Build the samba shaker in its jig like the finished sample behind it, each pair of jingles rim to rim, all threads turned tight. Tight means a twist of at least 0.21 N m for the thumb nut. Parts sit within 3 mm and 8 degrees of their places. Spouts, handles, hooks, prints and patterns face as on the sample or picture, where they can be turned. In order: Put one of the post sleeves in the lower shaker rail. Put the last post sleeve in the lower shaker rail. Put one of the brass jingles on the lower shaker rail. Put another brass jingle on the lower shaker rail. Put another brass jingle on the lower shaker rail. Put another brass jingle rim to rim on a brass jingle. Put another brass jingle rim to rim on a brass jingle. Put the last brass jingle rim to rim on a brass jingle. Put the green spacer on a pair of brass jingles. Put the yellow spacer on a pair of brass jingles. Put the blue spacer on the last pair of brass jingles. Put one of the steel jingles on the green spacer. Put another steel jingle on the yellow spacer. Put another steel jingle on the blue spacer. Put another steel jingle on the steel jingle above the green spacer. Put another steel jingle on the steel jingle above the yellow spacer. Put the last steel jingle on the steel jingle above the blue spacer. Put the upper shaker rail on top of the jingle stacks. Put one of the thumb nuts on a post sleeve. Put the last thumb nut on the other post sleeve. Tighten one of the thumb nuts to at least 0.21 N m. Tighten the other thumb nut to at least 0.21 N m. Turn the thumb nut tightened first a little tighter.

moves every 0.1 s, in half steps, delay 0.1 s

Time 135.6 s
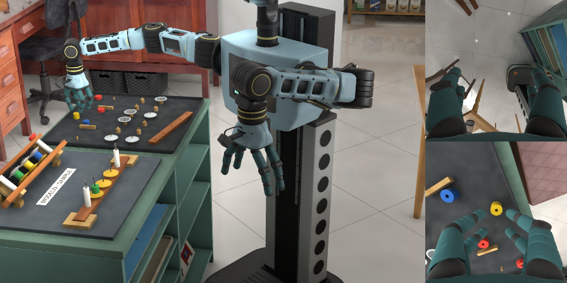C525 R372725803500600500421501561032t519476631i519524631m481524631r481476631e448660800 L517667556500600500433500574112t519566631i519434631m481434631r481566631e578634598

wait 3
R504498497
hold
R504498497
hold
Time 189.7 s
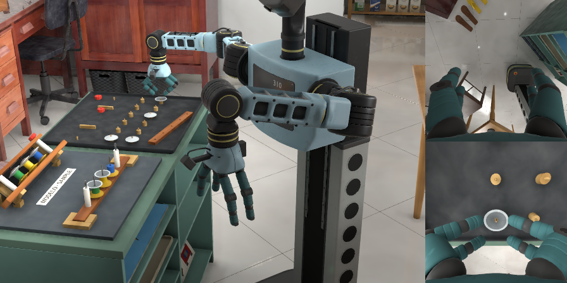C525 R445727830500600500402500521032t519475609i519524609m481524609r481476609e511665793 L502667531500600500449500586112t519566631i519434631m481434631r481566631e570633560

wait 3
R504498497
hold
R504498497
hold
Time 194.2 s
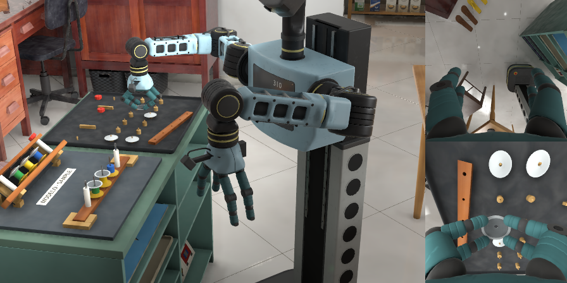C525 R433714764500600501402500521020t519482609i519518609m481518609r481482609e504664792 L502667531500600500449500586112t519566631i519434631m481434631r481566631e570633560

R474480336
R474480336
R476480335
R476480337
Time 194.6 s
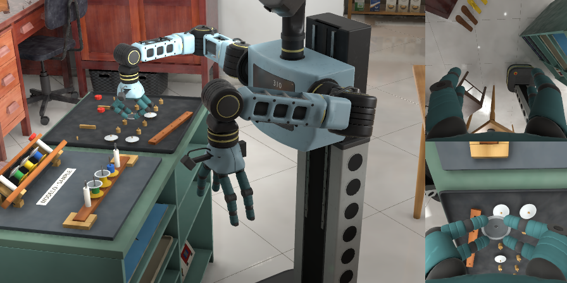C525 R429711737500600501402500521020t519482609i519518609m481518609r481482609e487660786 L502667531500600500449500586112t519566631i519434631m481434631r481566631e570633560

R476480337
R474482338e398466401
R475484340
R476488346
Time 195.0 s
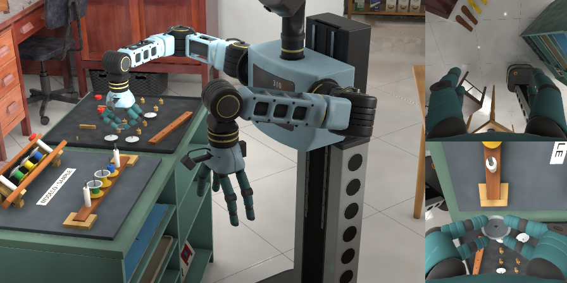C525 R424708710501600501402500521020t519482609i519518609m481518609r481482609e468655772 L502667531500600500449500586112t519566631i519434631m481434631r481566631e570633560

R479494359
R482502375
R486516403
R492530430
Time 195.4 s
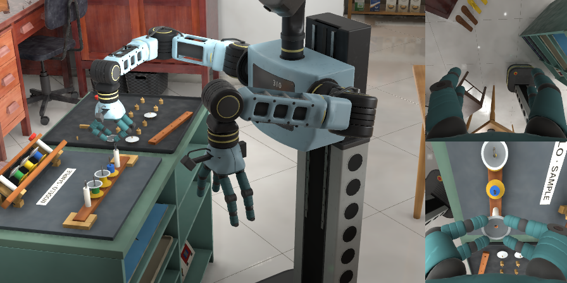C525 R420707686501600501402500521020t519482609i519518609m481518609r481482609e456651754 L502667530500600500449500586112t519566631i519434631m481434631r481566631e570633559

R494534460
R498530482
R499520496
hold
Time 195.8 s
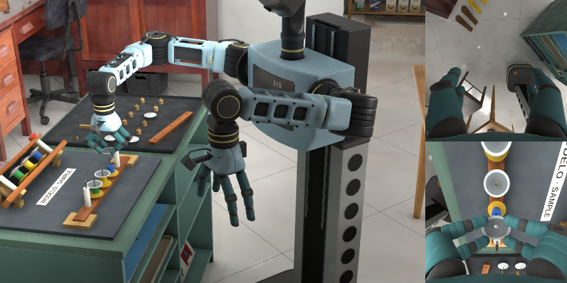C525 R419712677500600500402500521020t519482609i519518609m481518609r481482609e452652745 L502667530500600500449500586112t519566631i519434631m481434631r481566631e570633559

hold
R502500502
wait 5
R501500504
hold
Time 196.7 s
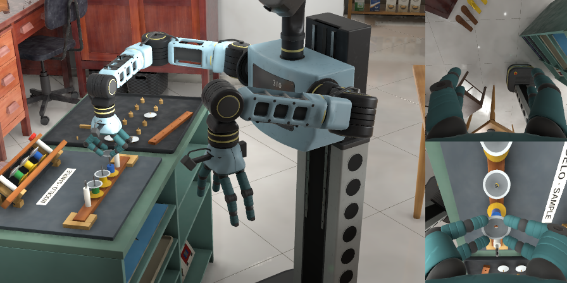C525 R419713677500600500402500521020t519482609i519518609m481518609r481482609e452653746 L502667530500600500449500586112t519566631i519434631m481434631r481566631e570633559

hold
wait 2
R500502500
R500506500
R500510502e499498496
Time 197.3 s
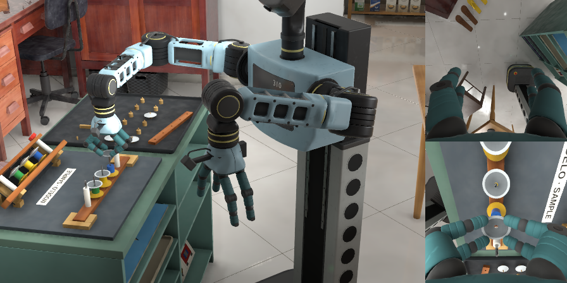C525 R419713677500600500402500521020t519482609i519518609m481518609r481482609e453653746 L502667530500600500449500586112t519566631i519434631m481434631r481566631e570633559

R502516502e499498496
R502520502
R502528502
R500534502
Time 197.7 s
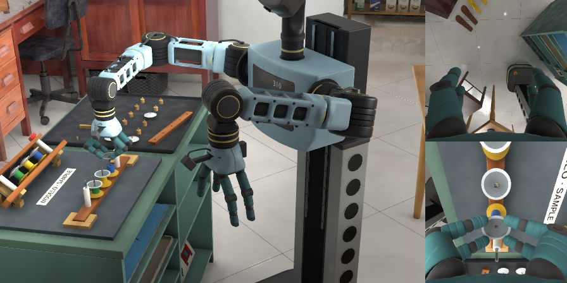C525 R419716677500600500402500521020t519482609i519518609m481518609r481482609e452653745 L502667530500600500449500586112t519566631i519434631m481434631r481566631e570633560

R500530502
R502522502
R502510502t500500499i500500499m500499499r500501499
Rt500496500i500503500m500503500r500497500
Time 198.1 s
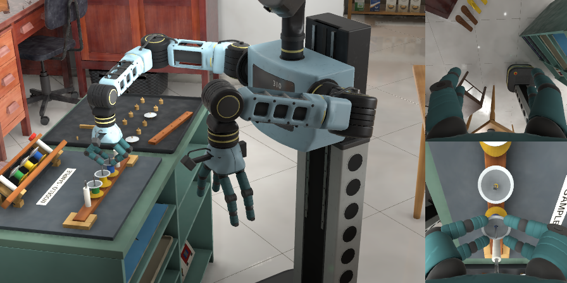C525 R419721677500600500402500521020t519482609i519518609m481518609r481482609e452655745 L502667530500600500449500586112t519566631i519434631m481434631r481566631e570633560

Rt500494500i500506500m500506500r500494500
Rt500494501i500507501m500506500r500494500
Ri500505500
Ri500502500
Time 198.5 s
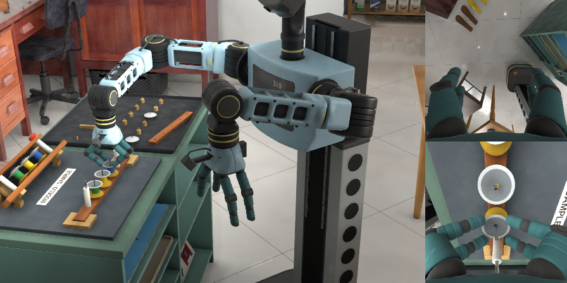C525 R419721677500600500402500521029t519477609i519522609m481522609r481478609e452655745 L502667530500600500449500586112t519566631i519434631m481434631r481566631e570633560

hold
hold
R500486502
R500476502
R502476502
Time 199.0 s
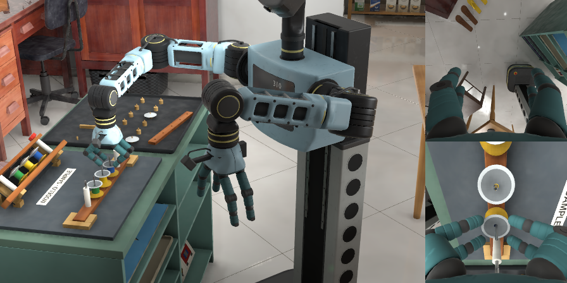C525 R419721677500600500402500521033t519476609i519524609m481524609r481476609e452655745 L502667530500600500449500586112t519566631i519434631m481434631r481566631e570633560

hold
hold
hold
hold
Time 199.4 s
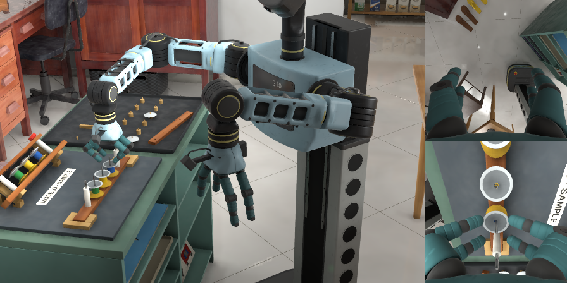C525 R419718677500600500402500521033t519476609i519524609m481524609r481476609e452654746 L502667530500600500449500586112t519566631i519434631m481434631r481566631e570633560

R500490500
R500480500
R500464502
R504450507
R507446533
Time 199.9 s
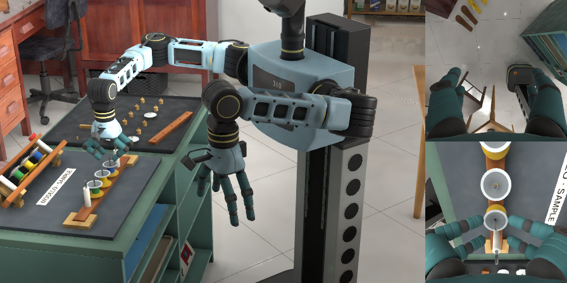C525 R419715677500600500402500521033t519476609i519524609m481524609r481476609e452653746 L502667530500600500449500586112t519566631i519434631m481434631r481566631e570633560

R509452563
R513468600
R516486625
R517506641
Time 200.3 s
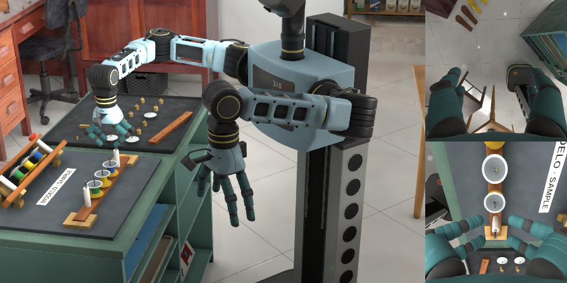C525 R420707685500600500402500521033t519476609i519524609m481524609r481476609e456652754 L502667530500600500449500586112t519566631i519434631m481434631r481566631e570633560

R519522649
R519536651
R521544651
R520548647
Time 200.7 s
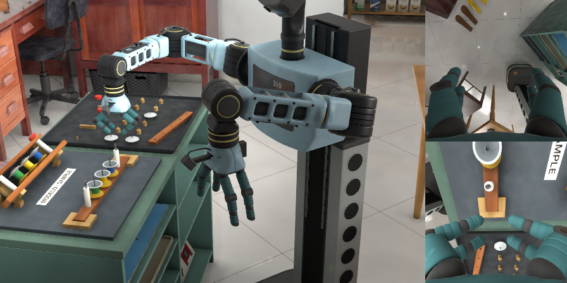C525 R422710709500600499402500521033t519476609i519524609m481524609r481476609e468656772 L502667531500600500449500586112t519566631i519434631m481434631r481566631e570633560

R519548639
R518548625502500500500
R516548607e565516536
R513548581e548514523
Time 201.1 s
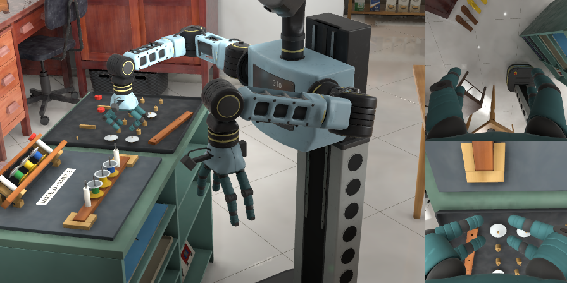C525 R425718733500600499402500521033t519476609i519524609m481524609r481476609e483659784 L502667531500600500449500586112t519566631i519434631m481434631r481566631e570633560

R507546556
R505538532
R503530516
R503518505
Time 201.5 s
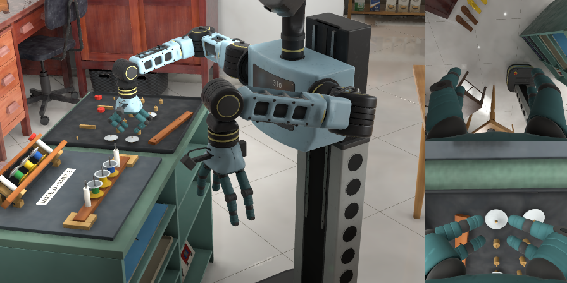C525 R426726744500600500402500521033t519476609i519524609m481524609r481476609e489661787 L502667531500600500449500586112t519566631i519434631m481434631r481566631e570633560

hold
hold
hold
hold
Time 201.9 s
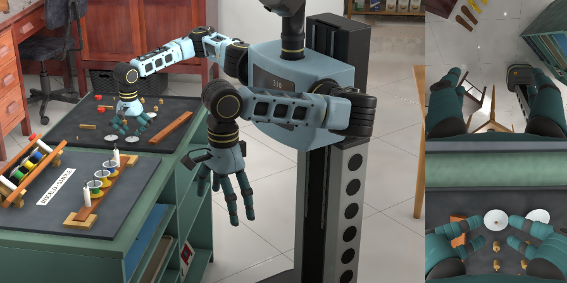C525 R427728745500600500402500521033t519476609i519524609m481524609r481476609e489661787 L502667531500600500449500586112t519566631i519434631m481434631r481566631e570633559

hold
hold
hold
R502498498
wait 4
R500510502
R501522504
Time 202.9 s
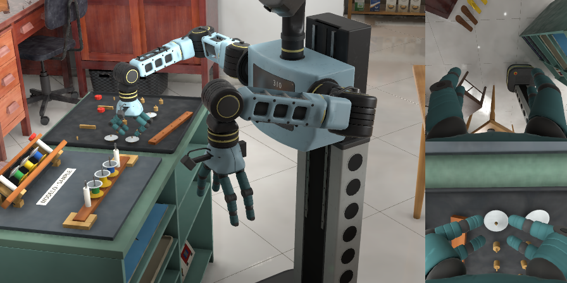C525 R427728744500600500402500521033t519476609i519524609m481524609r481476609e489661787 L502667531500600500449500586112t519566631i519434631m481434631r481566631e570633559

R503528504
R503526504
R502520502
R502512500
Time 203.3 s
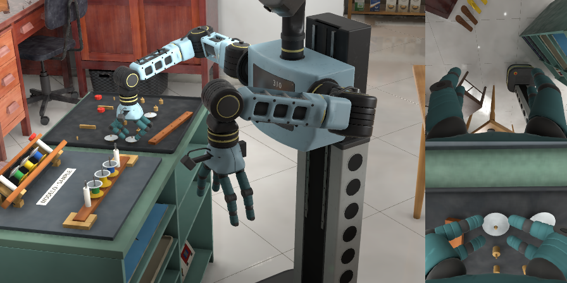C525 R427732745500600500402500521033t519476609i519524609m481524609r481476609e488661787 L502667531500600500449500586112t519566631i519434631m481434631r481566631e570633559

R502506500
hold
hold
Rt500505500i500495500m500495500r500505500
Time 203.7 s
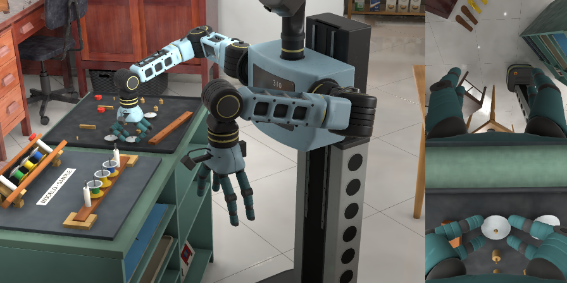C525 R426734745500600500402500521033t519476609i519524609m481524609r481476609e488661787 L502667531500600500449500586112t519566631i519434631m481434631r481566631e570633559

hold
Rt500505500i500495500m500495500r500505500
Rt500505500i500495500m500495500r500505500
Rt500501500i500499500m500499500r500501500
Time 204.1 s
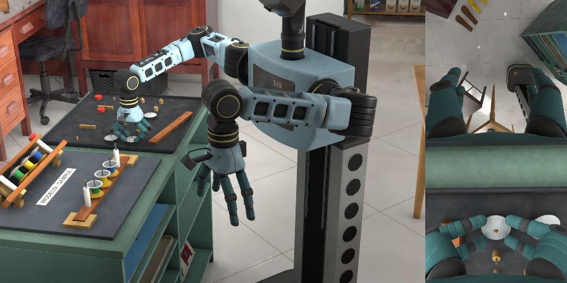C525 R427734745500600500402500521022t519481609i519519609m481519609r481481609e488661787 L502667531500600500449500586112t519566631i519434631m481434631r481566631e570633559

Rt500502499i500497499m500497499r500503499
Rt500502498i500497498m500497498r500503498
Rt500502499
hold
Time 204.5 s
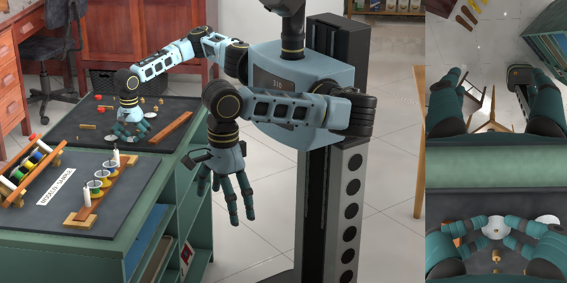C525 R427734745500600500402500521020t519482609i519518609m481518609r481482609e488661787 L502667531500600500449500586112t519566631i519434631m481434631r481566631e570633559

hold
R502492500
R502482500
R502464498
R500450492
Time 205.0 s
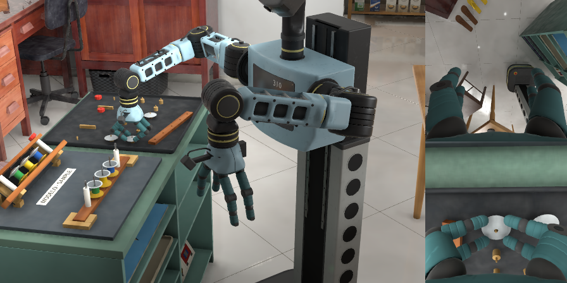C525 R427733745500600500402500521020t519482609i519518609m481518609r481482609e488661787 L502667531500600500449500586112t519566631i519434631m481434631r481566631e570633559

R498440472
R493436448
R489438417
R486440393
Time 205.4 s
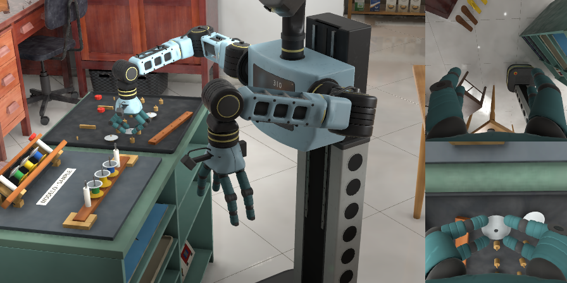C525 R426724741500600500402500521020t519482609i519518609m481518609r481482609e487660786 L502667531500600500449500586112t519566631i519434631m481434631r481566631e570633559

R481442371
R481440359
R479442351e406468413
R480446347
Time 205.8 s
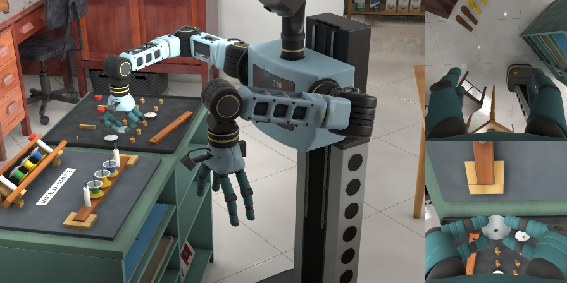C525 R423714721500600501402500521020t519482609i519518609m481518609r481482609e474657778 L502667531500600500449500586112t519566631i519434631m481434631r481566631e570633559

R480460345
R479476341
R479490339
R478498337
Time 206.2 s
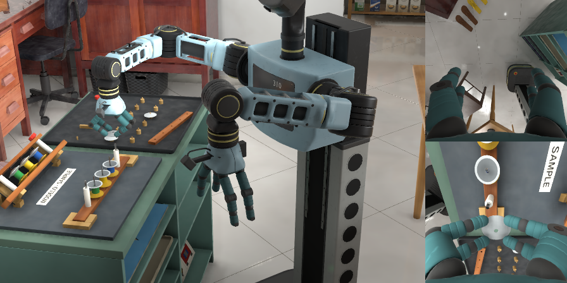C525 R419707695500600501402500521020t519482609i519518609m481518609r481482609e459652760 L502667531500600500449500586112t519566631i519434631m481434631r481566631e570633559

R479500339e455490350
R480502345e468494347
R481506361e485494360
R483512379e496502372
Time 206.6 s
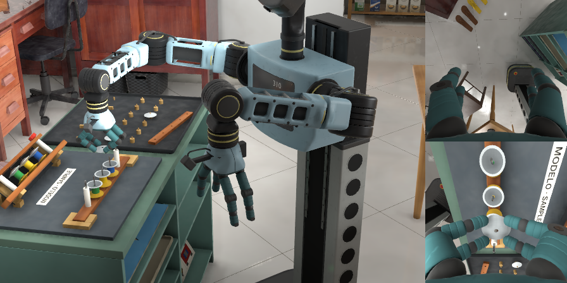C525 R415707667501600501402501521020t519482609i519518609m481518609r481482609e450650735 L502667530500600500449500586112t519566631i519434631m481434631r481566631e570633559

R486522405e503514395
R490530431
R494534460
R496530482
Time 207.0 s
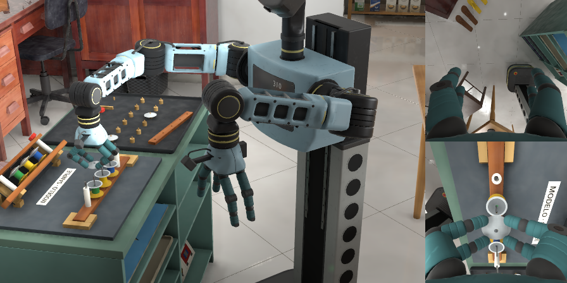C525 R413710648501600501402501521020t519482609i519518609m481518609r481482609e450652714 L502667530500600500449500586112t519566631i519434631m481434631r481566631e570633559

R497520496
hold
hold
R501500504
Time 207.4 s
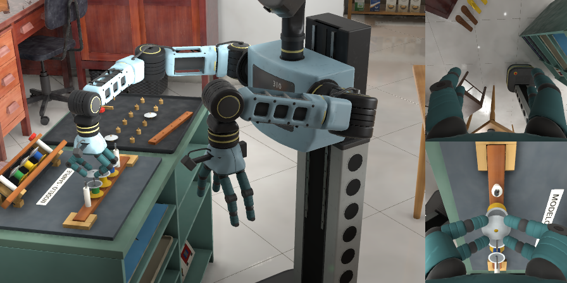C525 R412714646500600500402500521020t519482609i519518609m481518609r481482609e450653713 L502667530500600500449500586112t519566631i519434631m481434631r481566631e570633559

hold
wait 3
R501498506
hold
hold
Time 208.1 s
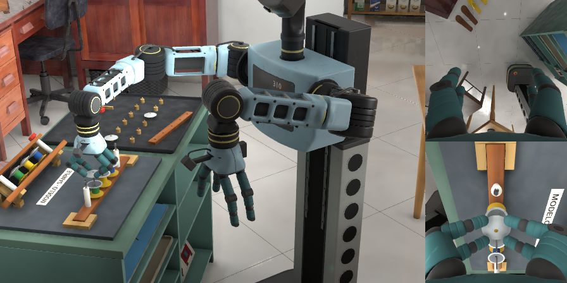C525 R412714647500600500402500521020t519482609i519518609m481518609r481482609e450653713 L502667530500600500449500586112t519566631i519434631m481434631r481566631e570633560

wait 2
R502504500
R502510500
R502516500
R500520502
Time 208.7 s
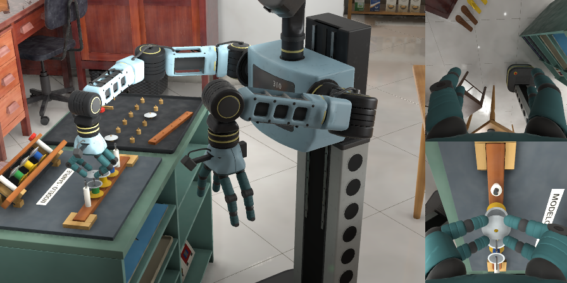C525 R412714646500600500402500521020t519482609i519518609m481518609r481482609e450654713 L502667530500600500449500586112t519566631i519434631m481434631r481566631e570633560

R500522502
R500524502
R502520502
R503514504
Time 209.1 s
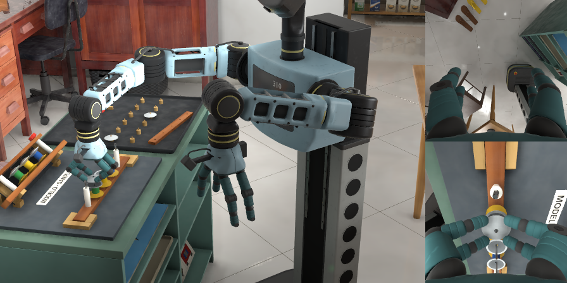C525 R412718646500600500402500521020t519482609i519518609m481518609r481482609e450655713 L502667530500600500449500586112t519566631i519434631m481434631r481566631e570633560

R503508504
R501508504m500497499
R500506502t500500499i500499499m500499499r500501499
Rt500496500i500503500m500503500r500497500
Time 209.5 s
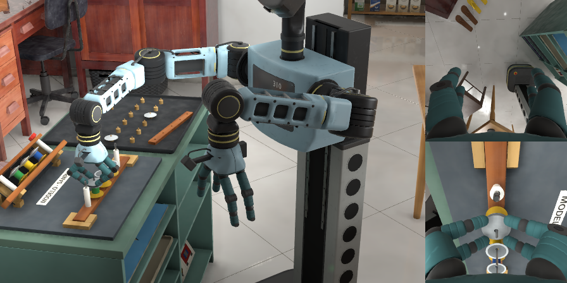C525 R412720646500600500402500521020t519482609i519518609m481518609r481482609e450656713 L502667530500600500449500586112t519566631i519434631m481434631r481566631e570633560

Rt500494500i500506500m500506500r500494500
Rt500494501i500507501r500494501
Ri500505500
Ri500502500
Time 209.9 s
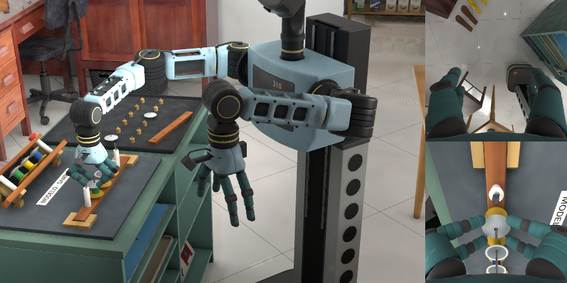C525 R412721646500600500402500521029t519477609i519522609m481522609r481478609e450657713 L502667530500600500449500586112t519566631i519434631m481434631r481566631e570633560

Rr500499500
R501496504
R501486504
R502476502
R502478502
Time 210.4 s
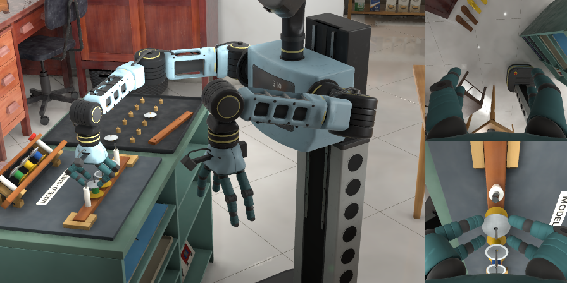C525 R412720646500600500402500521032t519476609i519524609m481524609r481476609e450656713 L502667530500600500449500586112t519566631i519434631m481434631r481566631e570633560

R502486502
hold
hold
hold
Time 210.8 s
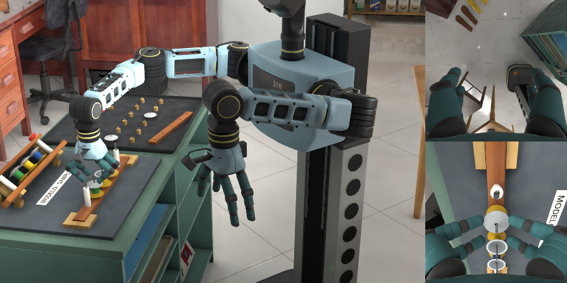C525 R412718646500600500402500521032t519476609i519524609m481524609r481476609e450655713 L502667530500600500449500586112t519566631i519434631m481434631r481566631e570633560

R501490504
R501480504
R500464510
R501454522e500474518
R500454551
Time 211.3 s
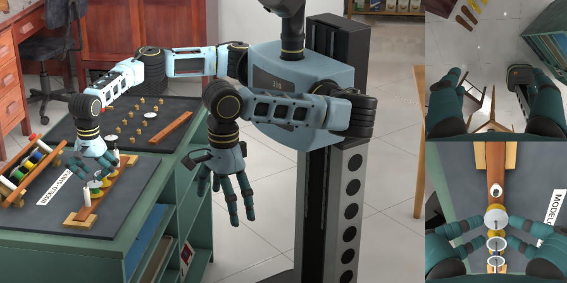C525 R412715647500600500402500521032t519476609i519524609m481524609r481476609e450654714 L502667530500600500449500586112t519566631i519434631m481434631r481566631e570633560

R499462584
R498476617
R496484638
R495490652
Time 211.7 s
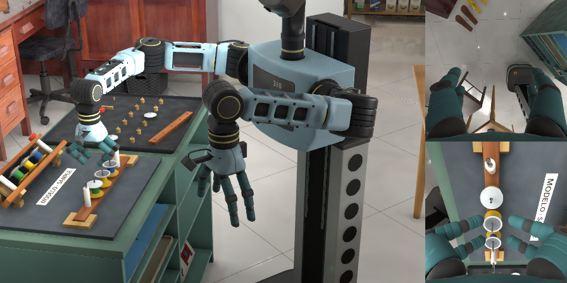C525 R412708658499600500402499521032t519476609i519524609m481524609r481476609e450650726 L502667530500600500449500586112t519566631i519434631m481434631r481566631e570633559

R496494660e529500631
R495496664
R498500666
R498508666
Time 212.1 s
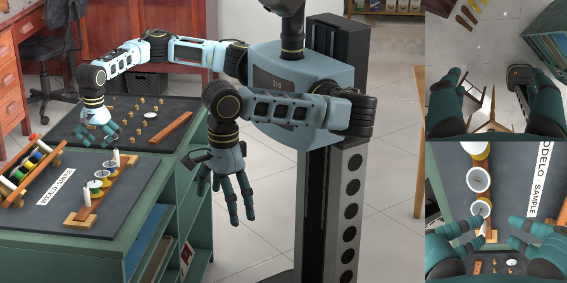C525 R410707684499600499402499521032t519476609i519524609m481524609r481476609e454651748 L502667531500600500449500586112t519566631i519434631m481434631r481566631e570633559

R497520664
R495532660
R496542658
R495546654
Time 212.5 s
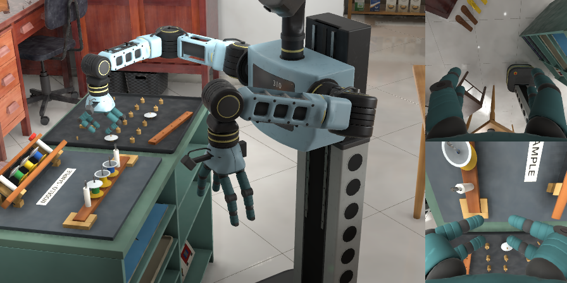C525 R410710711500600499402500521032t519476609i519524609m481524609r481476609e463654767 L502667531500600500449500586112t519566631i519434631m481434631r481566631e570633559

R496548648
R499548633
R499548615
R500548588
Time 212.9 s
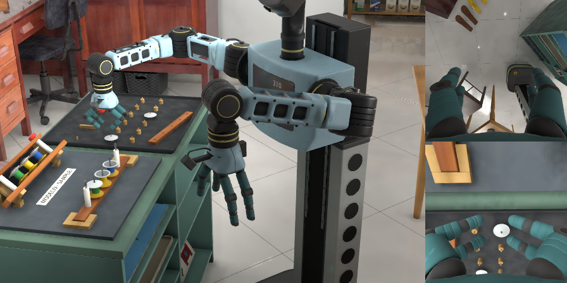C525 R408718736500600499402500521032t519476609i519524609m481524609r481476609e473658777 L502667531500600500449500586112t519566631i519434631m481434631r481566631e570633559

R498546562
R501540535
R501532516
hold
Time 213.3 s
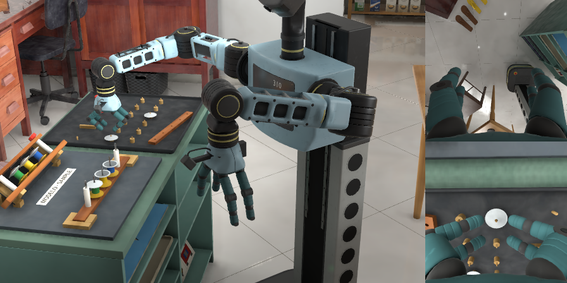C525 R408726748500600500402500521032t519476609i519524609m481524609r481476609e477659780 L502667531500600500449500586112t519566631i519434631m481434631r481566631e570633560

R502508502
hold
hold
hold
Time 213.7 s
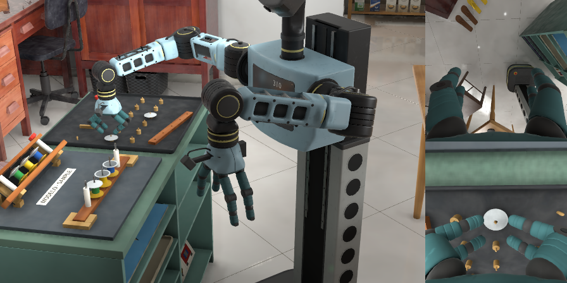C525 R408729749500600500402500521032t519476609i519524609m481524609r481476609e477659780 L502667531500600500449500586112t519566631i519434631m481434631r481566631e570633560

hold
hold
R502498498
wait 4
R504510499
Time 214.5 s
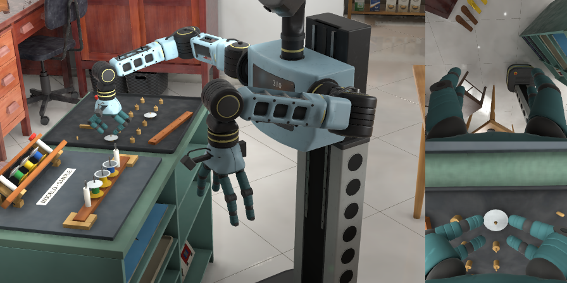C525 R408728749500600500402500521032t519476609i519524609m481524609r481476609e477659780 L502667531500600500449500586112t519566631i519434631m481434631r481566631e570633560

R504520499
R504526499
R502524500
R502518500
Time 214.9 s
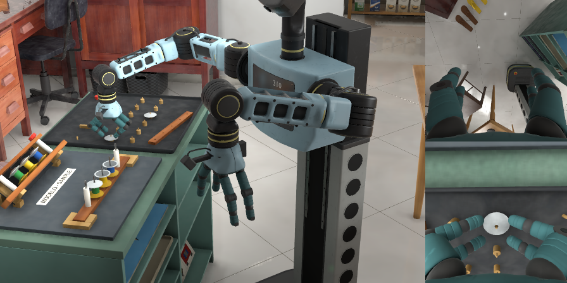C525 R408732749500600500402500521032t519476609i519524609m481524609r481476609e476659780 L502667531500600500449500586112t519566631i519434631m481434631r481566631e570633560

R502512500
R502506500
hold
hold
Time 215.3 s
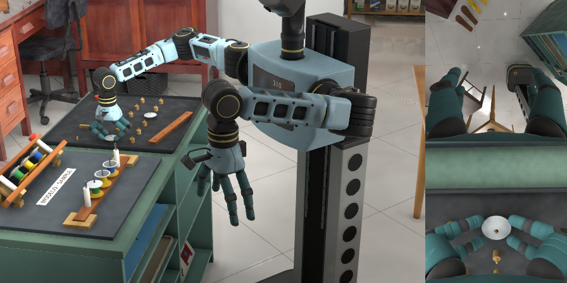C525 R408734749500600500402500521032t519476609i519524609m481524609r481476609e476660779 L502667531500600500449500586112t519566631i519434631m481434631r481566631e570633560

Rt500505500i500495500m500495500r500505500
hold
Rt500505500i500495500m500495500r500505500
Rt500505500i500495500m500495500r500505500
Rt500501500i500499500m500499500r500501500
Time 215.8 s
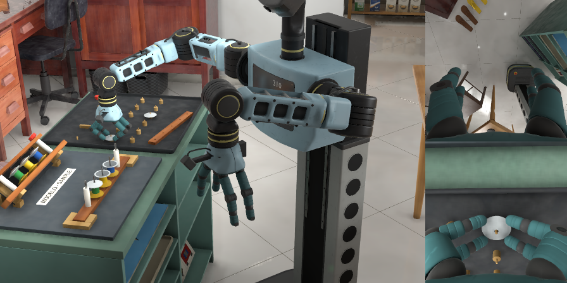C525 R408734749500600500402500521023t519481609i519520609m481520609r481480609e476660779 L502667531500600500449500586112t519566631i519434631m481434631r481566631e570633560

Rt500502499i500497499m500497499r500503499
Rt500502498m500497498r500503498
Rt500502499i500497499
hold
